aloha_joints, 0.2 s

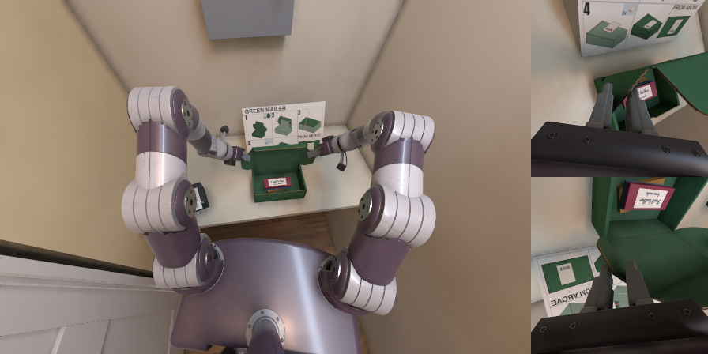R joints 11 37 25 79 -122 -45 95, 561 -151 1052, 26 56 -79, -54 76 36, 23. L joints 9 25 25 106 -86 -29 -105, 508 146 1055, 44 -43 -79, -24 -90 36, 22. Torso joints 827. Base. Camera 14 7 1689, 54 5 -84, 10 -100 0
[0.149, 0.442, 0.438, 1.858, -1.499, -0.510, -1.836, 0.24, 0.196, 0.651, 0.442, 1.373, -2.129, -0.790, 1.651, 0.24, 0.827, 0.000, 0.000, 0.000]

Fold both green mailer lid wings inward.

[0.156, 0.442, 0.483, 1.897, -1.368, -0.641, -1.758, 0.22, 0.217, 0.651, 0.461, 1.425, -2.023, -0.876, 1.754, 0.23, 0.827, 0.000, 0.000, 0.000]
